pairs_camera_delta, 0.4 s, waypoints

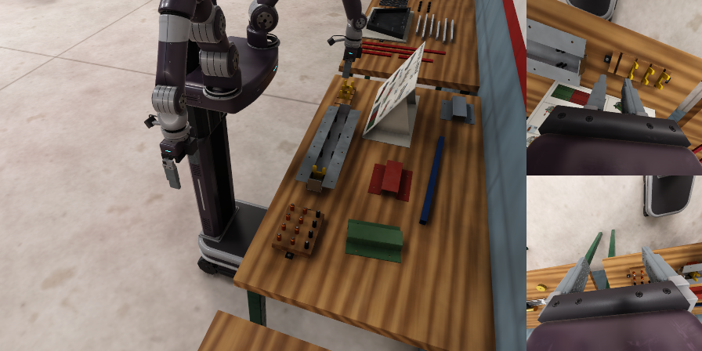R -212 -11 1029, 2 74 68, 36 -64 68, 94. L 355 -440 1634, -6 76 65, 23 -62 75, 29. Base. Camera 1855, -2 -73 -68

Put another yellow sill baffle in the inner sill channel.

R: position x=+0 y=-1 z=+0 | L: position x=+17 y=-31 z=+41 rotation rx=+2.4 ry=+8.8 rz=+2.5 | base forward=+0 left=+0 turn_left=+0.0
